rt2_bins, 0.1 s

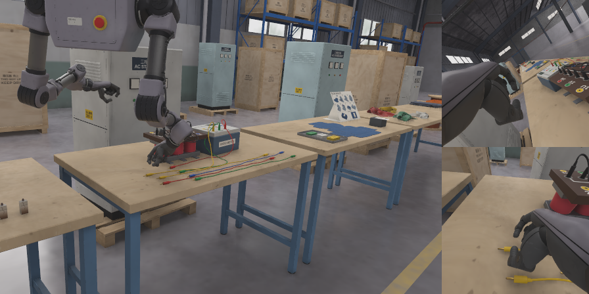R 215 -131 46, -36 33 -87, 80 59 -11, 9, tips 15 29 108, 22 64 109, 5 43 74, -11 40 65, -27 38 59. L 512 172 285, 43 -43 -80, -61 51 -60, 10, tips 15 -29 108, 22 -64 109, 5 -44 75, -11 -40 66, -27 -37 59. Base. Camera -1229 -610 552, 96 12 -26, 14 -99 7

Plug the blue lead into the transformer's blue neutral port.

0 131 115 135 126 128 130 231 128 128 128 128 128 128 128 128 128 128 128 128 128 128 128 128 128 128 128 128 128 228 128 128 128 128 128 128 128 128 128 128 128 128 128 128 128 128 128 128
